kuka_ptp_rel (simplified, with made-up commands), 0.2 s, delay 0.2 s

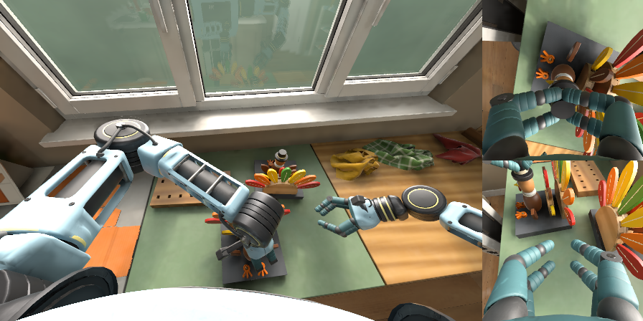R joints 83 96 -111 124 126 -50 2, 323 -231 134, 2 73 -68, 100 -1 2, 23, tips 19 -20 131, 19 20 131, -19 20 131, -19 -20 131. L joints 82 12 -99 130 -104 86 151, 226 -21 142, 2 -3 -100, 85 53 0, 0, tips 19 6 104, 19 -7 106, -19 -11 108, -19 11 108. Torso joints 687. Base. Camera 127 5 632, 62 6 -78, 9 -100 0

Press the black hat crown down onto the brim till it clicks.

R: PTP_REL {A1 0.03, A2 -0.11, A3 0.01, A4 -0.20, A5 0.15, A6 -0.10, A7 -0.08}
L: PTP_REL {A1 -0.18, A2 -0.02, A3 -0.28, A4 -0.22, A5 -0.38, A6 -0.23, A7 -0.13}
